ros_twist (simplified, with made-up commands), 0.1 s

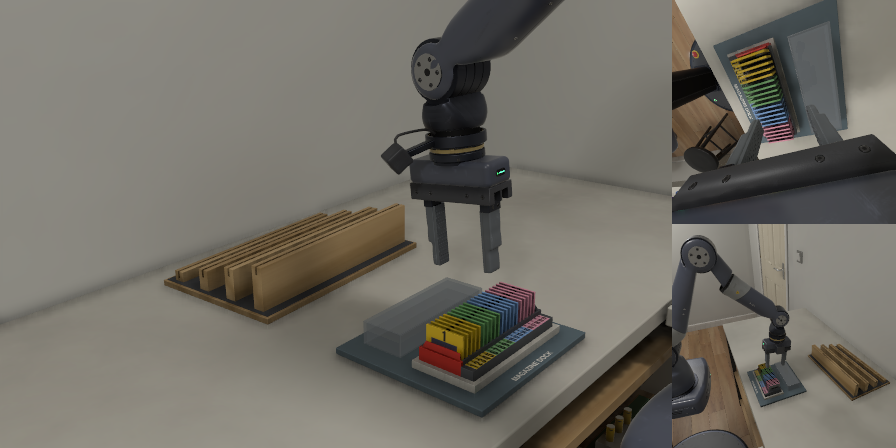R 464 6 116, -12 -2 -99, 98 14 -12, 61. Base. Camera -107 641 458, 75 -58 -33, -62 -78 -3

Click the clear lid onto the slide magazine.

twist: {linear: {x: 0.129, y: 0.019, z: -0.078}, angular: {x: 0.03, y: -0.26, z: 0.00}}
gripper: {position: 0.074}
cmd_vel: {linear: {x: 0.000, y: 0.000}, angular: {z: 0.00}}
